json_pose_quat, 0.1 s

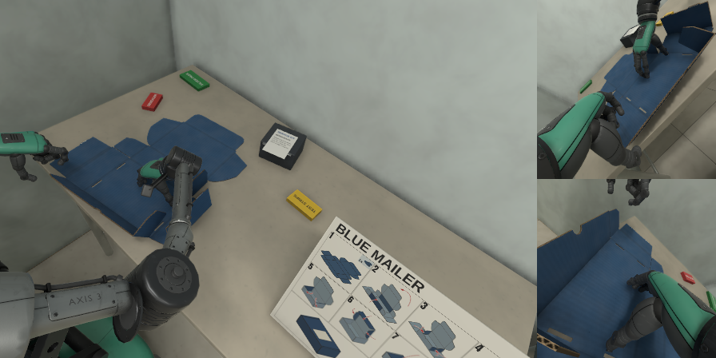R 482 -35 22, 0 1 -100, 1 100 1, 96, tips 15 -12 123, 21 106 124, 4 107 125, -13 107 122, -28 105 102. L 340 180 93, 12 -6 -99, -92 38 -14, 39, tips 16 -7 121, 16 -78 110, 6 -43 74, -10 -40 66, -21 -39 60. Base. Camera 136 -512 775, 59 25 -76, 52 -84 13
{"right": {"position": [0.482, -0.035, 0.022], "rotation": [0.001, -0.006, -1.000, -0.007], "gripper": 0.096, "thumb": [0.015, -0.012, 0.123], "index": [0.021, 0.106, 0.124], "middle": [0.004, 0.107, 0.125], "ring": [-0.013, 0.107, 0.122], "little": [-0.028, 0.105, 0.102]}, "left": {"position": [0.340, 0.180, 0.093], "rotation": [0.034, -0.555, 0.829, -0.059], "gripper": 0.039, "thumb": [0.016, -0.007, 0.121], "index": [0.016, -0.078, 0.110], "middle": [0.006, -0.043, 0.074], "ring": [-0.010, -0.040, 0.066], "little": [-0.021, -0.039, 0.060]}, "base": [0.000, 0.000, 0.000]}

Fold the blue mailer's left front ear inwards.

{"right": {"position": [0.483, -0.034, 0.016], "rotation": [0.000, -0.006, -1.000, -0.007], "thumb": [0.016, -0.012, 0.124], "little": [-0.028, 0.104, 0.102]}, "left": {"gripper": 0.029, "thumb": [0.016, -0.017, 0.107], "index": [0.016, -0.076, 0.108], "middle": [0.006, -0.043, 0.075], "ring": [-0.010, -0.040, 0.067]}}
